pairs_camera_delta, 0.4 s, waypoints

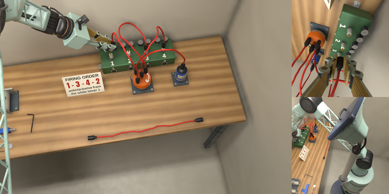R -168 -243 1402, 62 13 77, -31 -87 39, 19. Base. Camera 1438, 0 -37 -93

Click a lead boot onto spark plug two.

position x=+51 y=-1 z=+53 rotation rx=+1.5 ry=-0.6 rz=-1.4 grip=-19 | base forward=+0 left=+0 turn_left=+0.0
